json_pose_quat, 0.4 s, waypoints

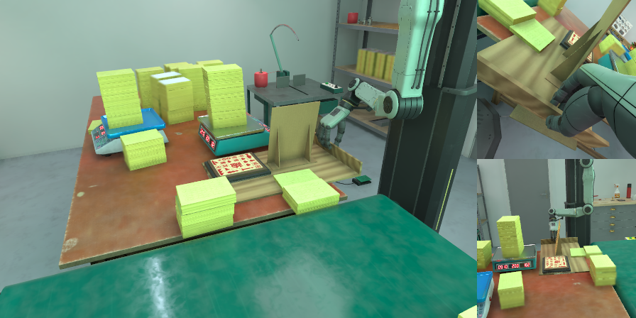R 50 -297 834, 0 0 -100, 97 -24 0, 16, tips 20 38 149, 28 72 150, 5 73 150, -16 75 145. Base. Camera 1111 614 1439, -48 -76 -44, -83 55 -4
{"arm": {"position": [0.050, -0.297, 0.834], "rotation": [0.001, -0.788, -0.615, -0.001], "gripper": 0.016, "thumb": [0.020, 0.038, 0.149], "index": [0.028, 0.072, 0.150], "middle": [0.005, 0.073, 0.150], "ring": [-0.016, 0.075, 0.145]}, "base": [0.000, 0.000, 0.000]}

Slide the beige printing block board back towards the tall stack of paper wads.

{"arm": {"position": [0.050, -0.296, 0.834], "rotation": [0.000, -0.792, -0.611, -0.002], "gripper": 0.003, "thumb": [0.020, 0.044, 0.149], "index": [0.028, 0.068, 0.150], "middle": [0.005, 0.064, 0.150], "ring": [-0.016, 0.069, 0.145]}}
